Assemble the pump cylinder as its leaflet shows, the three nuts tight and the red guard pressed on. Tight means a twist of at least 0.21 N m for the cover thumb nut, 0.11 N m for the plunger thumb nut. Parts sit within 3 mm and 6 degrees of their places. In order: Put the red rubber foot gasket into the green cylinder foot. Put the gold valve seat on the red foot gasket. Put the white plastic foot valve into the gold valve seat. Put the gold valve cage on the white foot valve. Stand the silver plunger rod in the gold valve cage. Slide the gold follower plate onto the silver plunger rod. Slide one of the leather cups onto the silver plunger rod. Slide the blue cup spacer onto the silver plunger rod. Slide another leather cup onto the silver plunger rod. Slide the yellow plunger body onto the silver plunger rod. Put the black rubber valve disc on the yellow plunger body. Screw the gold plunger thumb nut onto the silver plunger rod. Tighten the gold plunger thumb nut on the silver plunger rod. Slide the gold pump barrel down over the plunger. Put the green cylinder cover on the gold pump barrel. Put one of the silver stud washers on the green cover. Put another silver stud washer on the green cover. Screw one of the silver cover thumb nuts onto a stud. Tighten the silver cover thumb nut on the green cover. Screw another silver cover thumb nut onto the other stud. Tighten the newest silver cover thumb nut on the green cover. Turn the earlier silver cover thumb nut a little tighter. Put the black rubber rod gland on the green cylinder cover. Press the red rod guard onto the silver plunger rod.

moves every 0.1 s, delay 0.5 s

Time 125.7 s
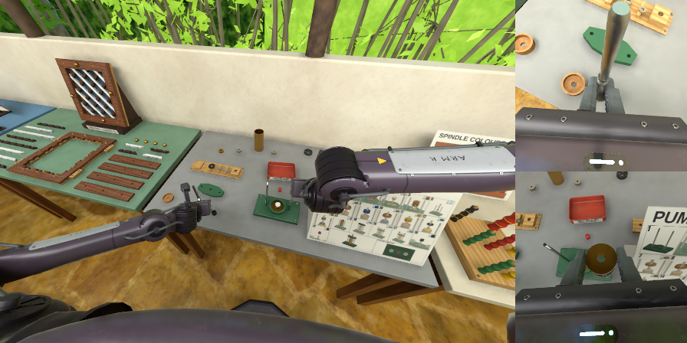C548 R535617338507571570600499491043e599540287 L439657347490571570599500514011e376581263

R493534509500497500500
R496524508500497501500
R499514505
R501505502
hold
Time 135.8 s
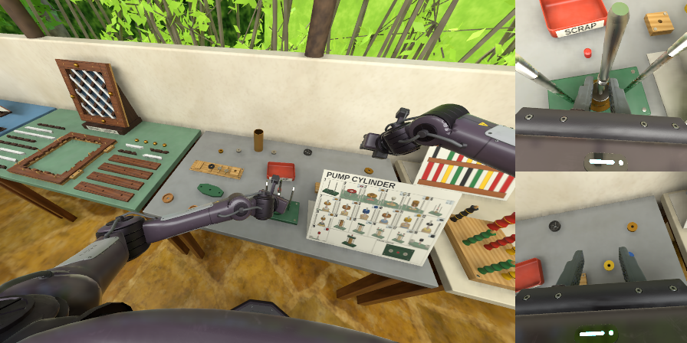C548 R604607376525570566594500465050e620544262 L521657353534571562587500451022e417606289

L473496492500494500500
L463498493500492500500
L454499493500490500500
L448499494500489500500
L446500494500489500500e468486480
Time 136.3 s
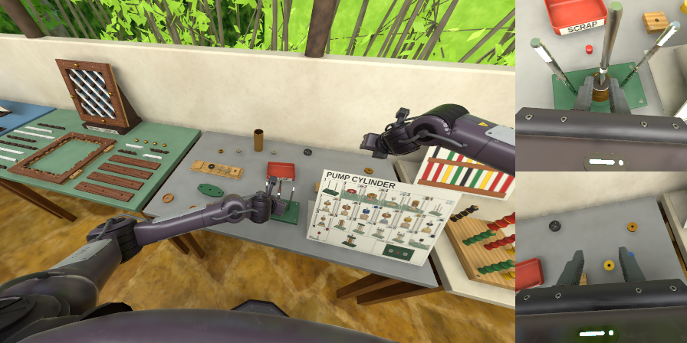C548 R604607376525570566594500465050e620544262 L517653348534571562588500452022e413605287

L445500496500489500500e469484479
L446500498501490500500e471481480
L446501499501490500500e473478481
L446503501500490500500
L446503504500491500500
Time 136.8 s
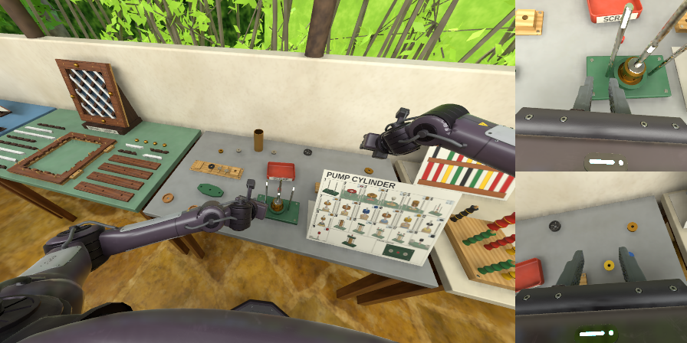C548 R604607376525570566594500465050e620544262 L496651345524571566594500466022e398600280

L446503506500491501500
L447504508500492500500
L447504509500492500500
L447504509500492500500
L448505508500493500500
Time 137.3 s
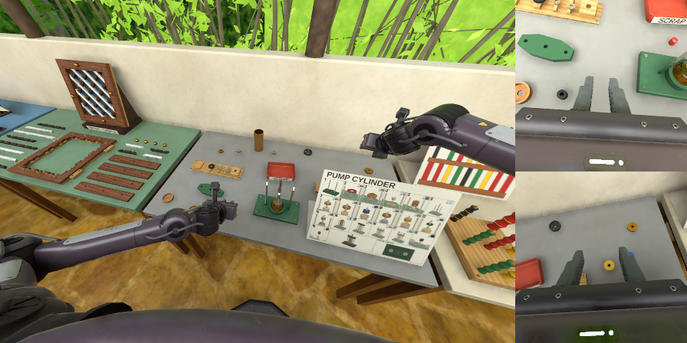C548 R604607376525570566594500465050e620544263 L466652344510571570599500486022e381588268

L447505507500494501500
L448504505500494500500
L454503502500494500500
L461502501500495500500
L471501500
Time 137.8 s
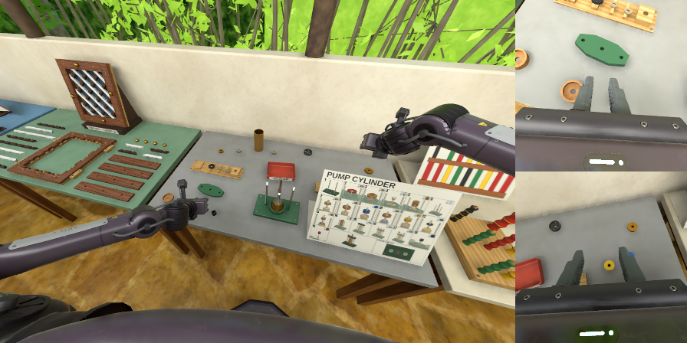C548 R605607376525570566594500465050e620544263 L436654349499571571600500502022e373575260

L482500499500499501500
L492500499500499501500
L498500499
hold
hold
